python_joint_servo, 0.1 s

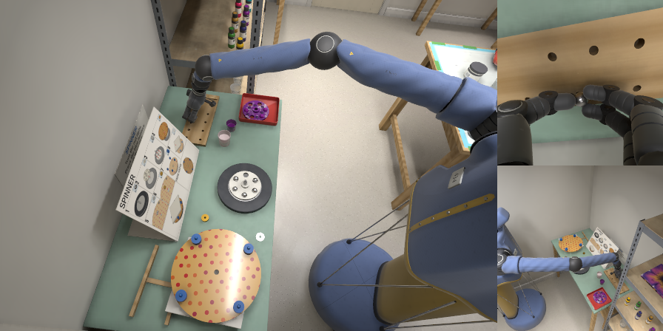R joints 91 13 -124 40 -55 17 35, 1128 -248 24, 26 -1 -97, -1 100 -1, 9, tips 0 -18 157, 15 13 159, -15 14 159. Torso joints 699. Base. Camera 599 550 1114, 14 -50 -85, -93 -37 6
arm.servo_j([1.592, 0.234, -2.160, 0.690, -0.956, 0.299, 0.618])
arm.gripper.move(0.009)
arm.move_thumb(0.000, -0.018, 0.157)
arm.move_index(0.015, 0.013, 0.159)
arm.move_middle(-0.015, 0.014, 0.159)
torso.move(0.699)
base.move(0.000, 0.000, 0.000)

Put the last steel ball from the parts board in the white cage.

arm.servo_j([1.613, 0.252, -2.148, 0.730, -0.970, 0.284, 0.626])
arm.gripper.move(0.000)
arm.move_thumb(0.000, -0.013, 0.156)
arm.move_index(0.015, 0.009, 0.156)
arm.move_middle(-0.015, 0.006, 0.156)
